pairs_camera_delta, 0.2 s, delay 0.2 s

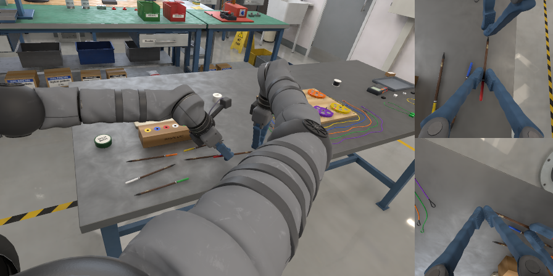R 167 24 834, -6 76 65, -57 51 -64, 0. L 61 49 787, 47 52 71, 43 57 -70, 4. Camera 540, 11 -80 -59

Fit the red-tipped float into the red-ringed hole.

R: position x=+0 y=-2 z=-2 rotation rx=-0.1 ry=+0.0 rz=+0.0 | L: position x=+0 y=-3 z=-2 rotation rx=-0.1 ry=+0.0 rz=+0.0 grip=-4
